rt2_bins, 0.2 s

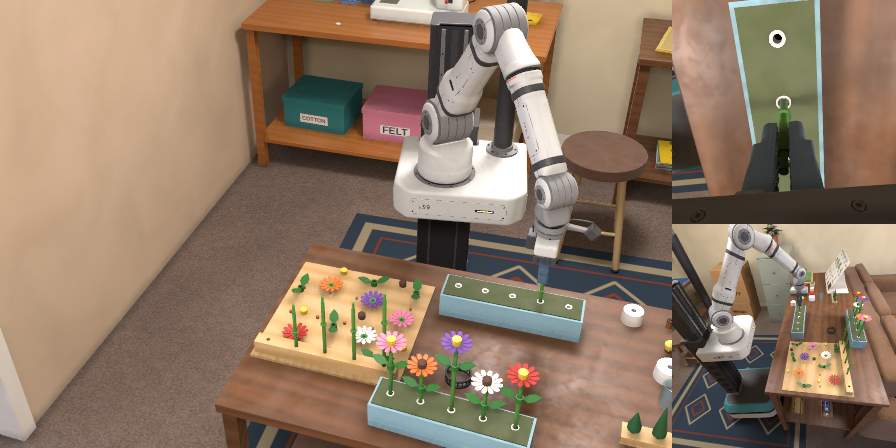R 509 247 140, -1 0 -100, 99 -16 -1, 7. Base. Camera 1943 80 1279, -80 -16 -58, -18 98 -3

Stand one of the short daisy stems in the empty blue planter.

0 128 128 126 128 128 128 245 128 128 128
